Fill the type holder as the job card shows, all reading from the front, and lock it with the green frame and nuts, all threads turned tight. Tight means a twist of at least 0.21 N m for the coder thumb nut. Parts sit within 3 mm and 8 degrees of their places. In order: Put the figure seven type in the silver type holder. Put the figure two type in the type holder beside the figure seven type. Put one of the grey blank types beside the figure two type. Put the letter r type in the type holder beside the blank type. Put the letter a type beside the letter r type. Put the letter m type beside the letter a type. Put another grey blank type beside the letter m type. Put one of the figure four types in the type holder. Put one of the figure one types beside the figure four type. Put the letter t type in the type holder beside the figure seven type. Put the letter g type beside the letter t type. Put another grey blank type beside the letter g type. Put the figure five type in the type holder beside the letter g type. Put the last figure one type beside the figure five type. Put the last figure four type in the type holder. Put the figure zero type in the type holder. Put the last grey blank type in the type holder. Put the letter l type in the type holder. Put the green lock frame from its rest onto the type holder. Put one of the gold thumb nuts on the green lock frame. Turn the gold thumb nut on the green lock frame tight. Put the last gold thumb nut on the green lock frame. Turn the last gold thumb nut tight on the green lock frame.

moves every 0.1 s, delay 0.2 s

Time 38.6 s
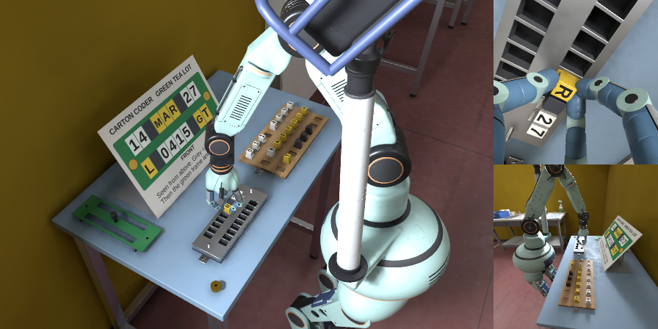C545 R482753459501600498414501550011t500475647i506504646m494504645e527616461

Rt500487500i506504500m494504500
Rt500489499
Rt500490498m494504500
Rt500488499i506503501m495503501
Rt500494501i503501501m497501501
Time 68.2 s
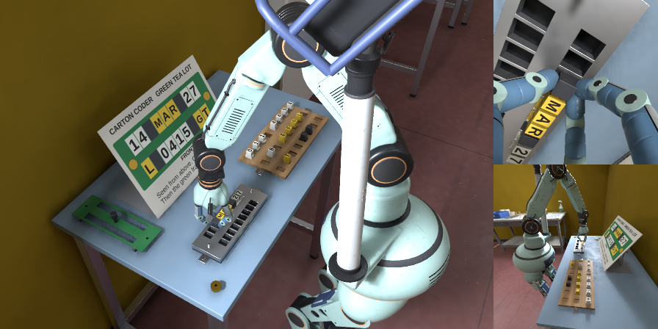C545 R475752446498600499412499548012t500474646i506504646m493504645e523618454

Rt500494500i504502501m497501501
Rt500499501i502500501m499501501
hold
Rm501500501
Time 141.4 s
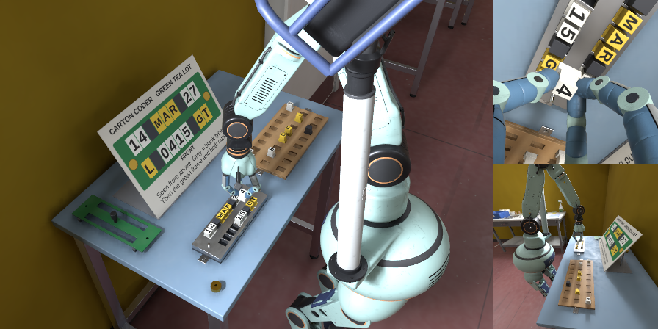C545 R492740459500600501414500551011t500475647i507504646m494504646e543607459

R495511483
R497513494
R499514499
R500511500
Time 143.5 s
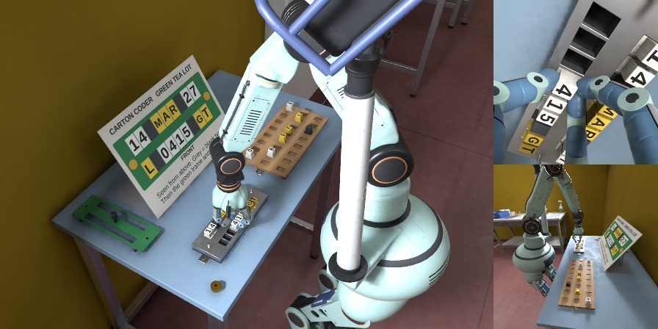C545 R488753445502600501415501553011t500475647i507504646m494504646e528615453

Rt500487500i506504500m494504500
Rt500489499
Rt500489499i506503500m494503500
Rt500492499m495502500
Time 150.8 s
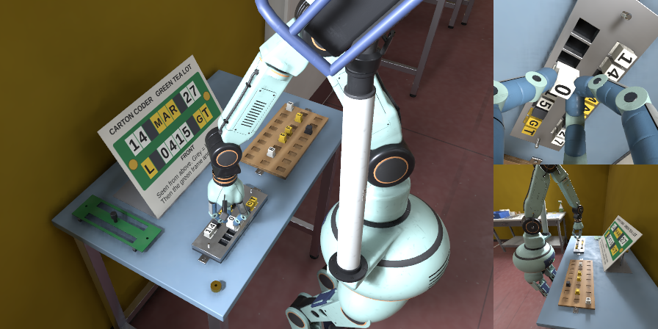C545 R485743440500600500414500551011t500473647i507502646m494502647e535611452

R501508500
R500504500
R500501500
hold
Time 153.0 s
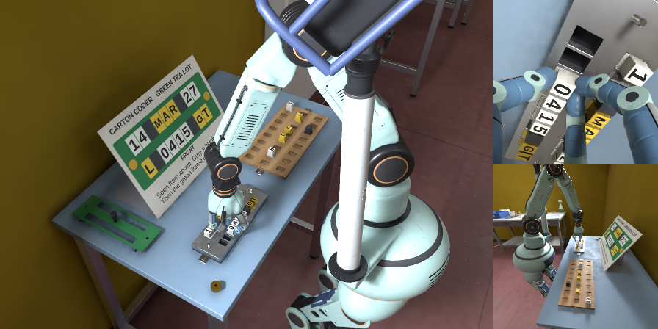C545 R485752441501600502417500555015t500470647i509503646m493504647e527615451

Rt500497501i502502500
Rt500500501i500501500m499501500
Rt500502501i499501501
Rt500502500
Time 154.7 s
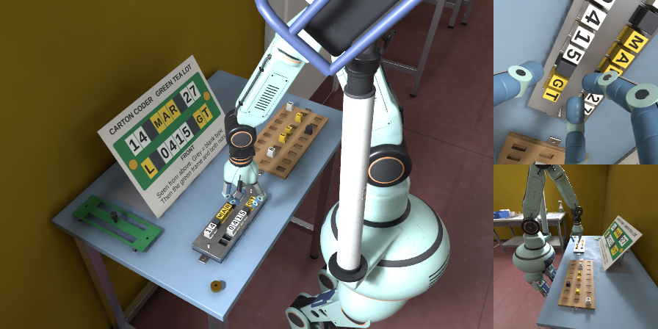C545 R496743460500600501416500554031t500460646i514507647m487507647e543607459

R527500545500499499500
R527500545
R527500545
R527500545501500500500
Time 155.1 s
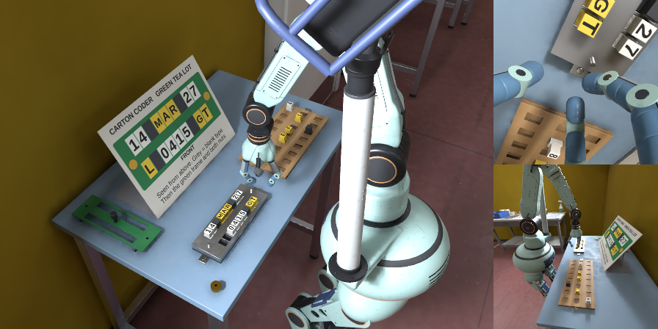C545 R508743479500600500416500554031t500460646i514507647m487507647e550606465

R527500546501499500500
R526500545
R527501545
R527501545
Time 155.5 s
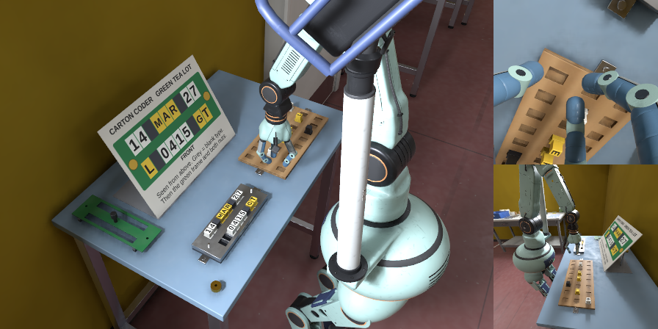C545 R519743499499600500415500553031t500460646i514507647m487507647e554606471

R527500546
R527500546500499500500
R527501545
R526502545
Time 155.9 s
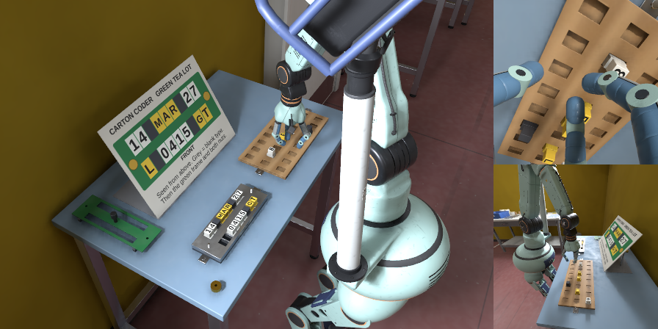C545 R531743519499600500415500553031t500460646i514507647m487507647e556608478

R525504544501499499500
R521509537
R516514528
R509518516
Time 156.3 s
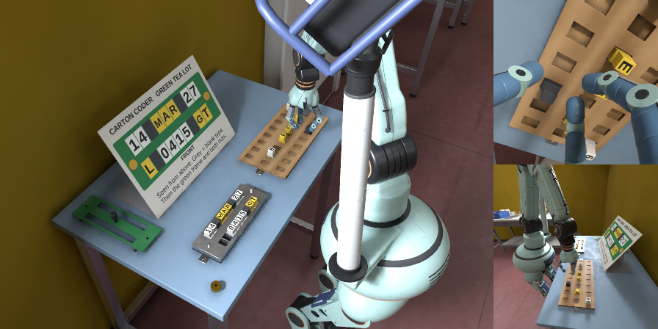C545 R542743538499600499414499551031t500460646i514507647m487507647e558611489

R503519506
R501515501
R500510499
R500505499
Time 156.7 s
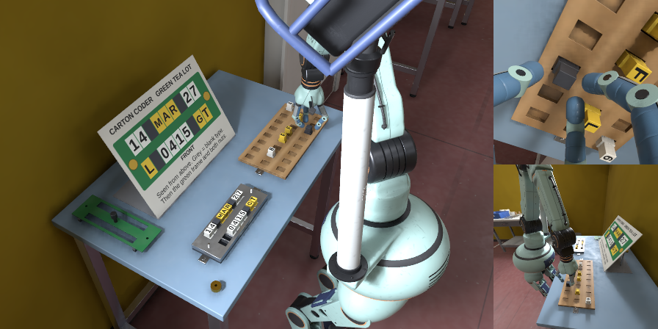C545 R547750546499600500414500551031t500460646i514507647m487507647e558617498

R500502500
hold
hold
Rt500509500i492496498m508496498
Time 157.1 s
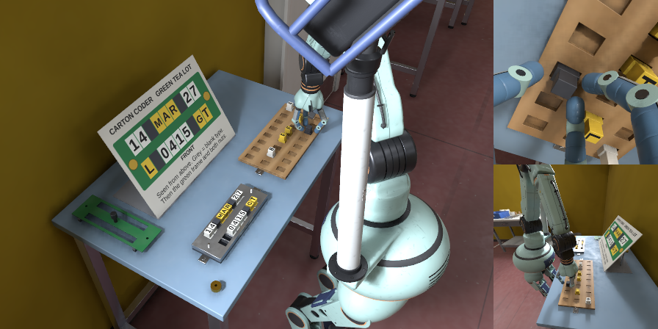C545 R547753546500600500414500551031t500460646i514507647m487507647e557618500

Rt500513501m508496499
Rt500513501
Rt500508500
Rt500505499i498499500
Rt500507498m502499499
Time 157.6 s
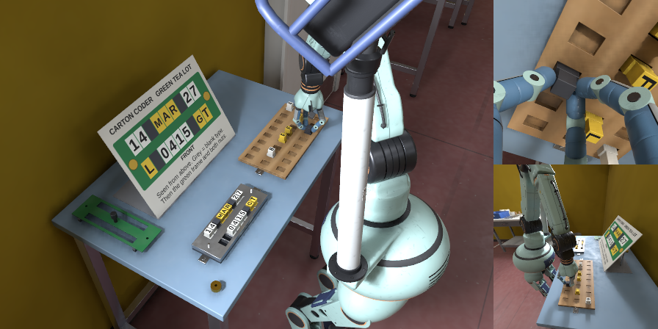C545 R547753546500600500414500551014t500472647i507504646m493504646e557618500

Rt500508497i497498499m503497497
Rt500510496i495497498m505496496
Rt500510496i494495497m506494495
Rt500510496i493493496m507492495
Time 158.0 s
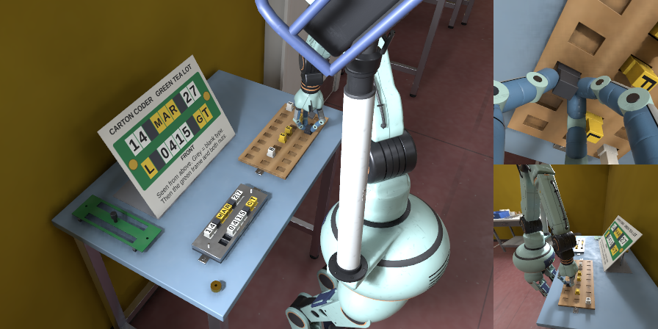C545 R547753546500600500414500551013t500474647i507505646m493505646e557618500

Rt500510496i492491495m508491494
Ri492490494m509490494
R500499500
R500491500
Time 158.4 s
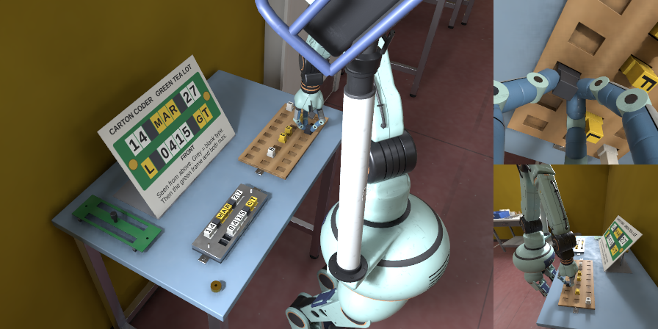C545 R547753546500600500414500551011t500475647i506504646m493504646e557618500

R500482499
R498475496
R494472490
R486479479
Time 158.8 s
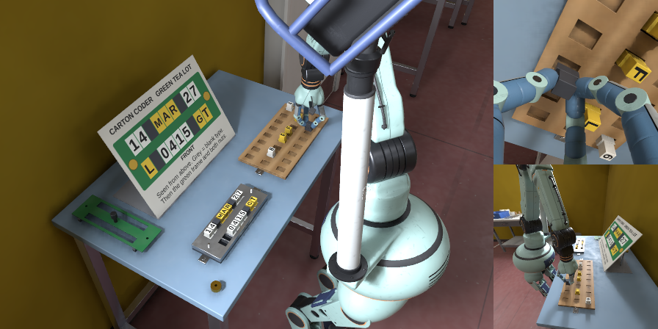C545 R547748546499600500414499551011t500474647i506503646m494503646e558616497

R480489467
R476496460
R474499457
R474500456
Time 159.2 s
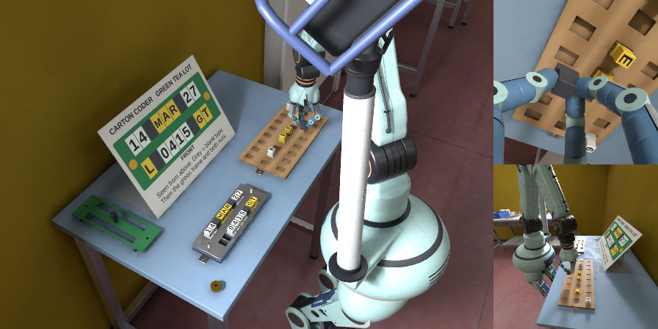C545 R540740534500600501414500551011t500474647i506503646m494503646e559610486

R474500455
R473500455
R473500455
R474500456
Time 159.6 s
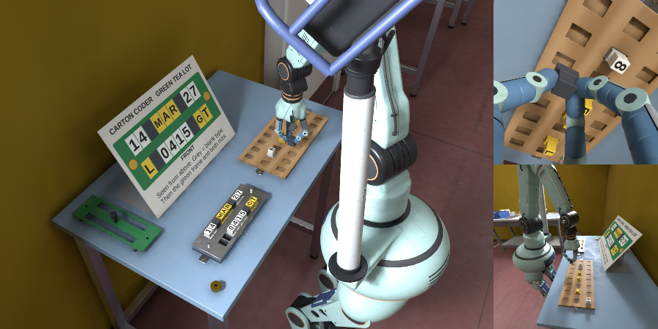C545 R529740515500600501414500551011t500474647i506503646m494503646e557606476

R474500456
R473500455
R473500456
R473500455
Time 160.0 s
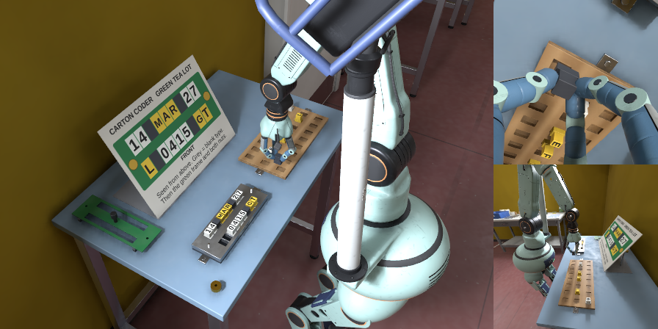C545 R517740495500600501414500551011t500474647i506503646m494503646e556605468

R474501456
R473501456
R473501455
R473500454
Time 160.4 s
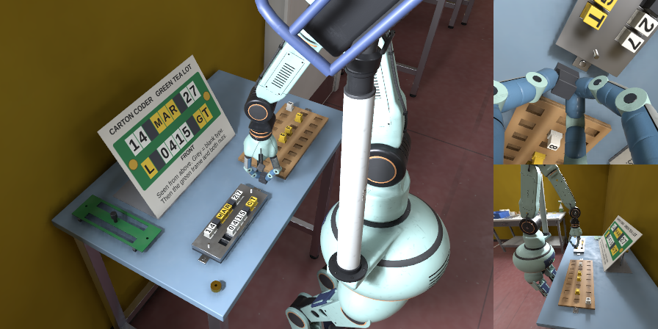C545 R506740476500600501414500551011t500474647i506503646m494503646e552605464

R473500455
R473501456
R473501455
R474501457
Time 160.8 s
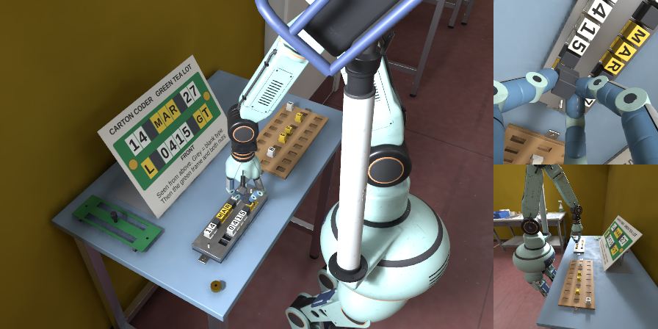C545 R494740456500600501414499551011t500474647i506503646m494503646e545606459

R477503461
R484507474
R490511485
R496513494
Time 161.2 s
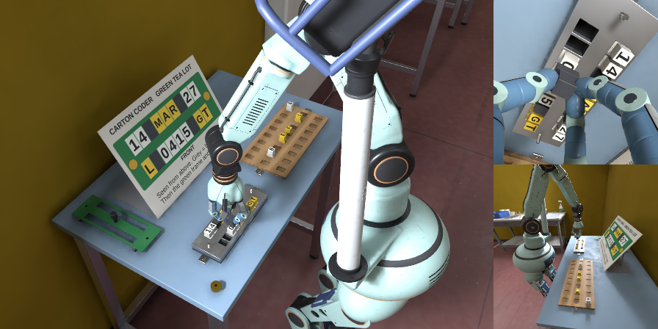C545 R484741438500600501414500551011t500474647i506503646m494503646e537610452

R498514499
R500512500
R500508500
R500504500
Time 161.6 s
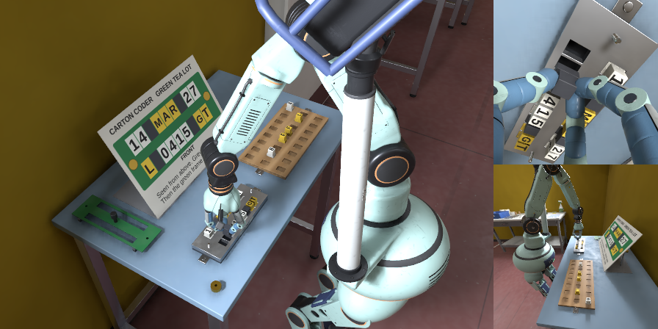C545 R483747436500600500414500551011t500474647i506503646m494503646e531613450

hold
R500500500
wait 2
R500500500499500502500
R499501500499500503500
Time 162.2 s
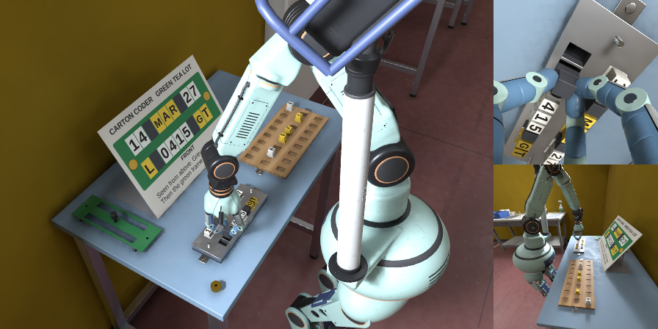C545 R483748436500600500414500551011t500474647i506503646m494503646e529614450

R500503500
R500505500
R500506500
R500506500
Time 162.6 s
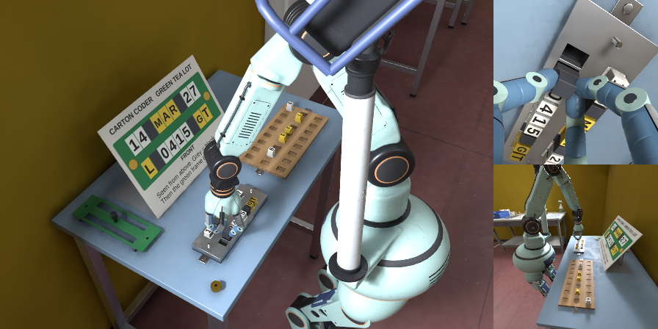C545 R482749436497600499414498551011t500474647i506503646m494503646e529614450

R500506500
R500505500
R500503500
hold
